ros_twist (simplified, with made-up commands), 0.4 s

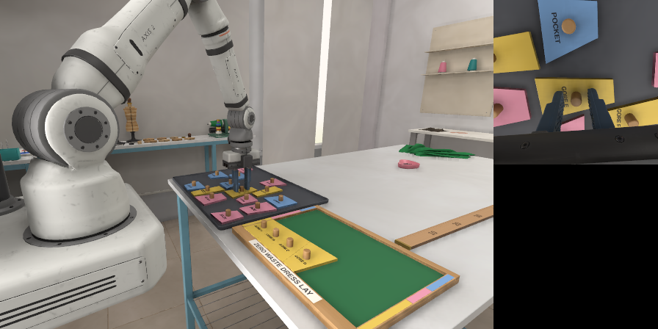R 505 191 24, 0 1 -100, 100 -9 0, 30. Base. Camera 54 -505 318, 54 80 -25, 83 -56 0

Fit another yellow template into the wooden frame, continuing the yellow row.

twist: {linear: {x: 0.001, y: 0.000, z: 0.001}, angular: {x: 0.00, y: 0.00, z: 0.00}}
gripper: {position: 0.000}
cmd_vel: {linear: {x: 0.000, y: 0.000}, angular: {z: 0.000}}
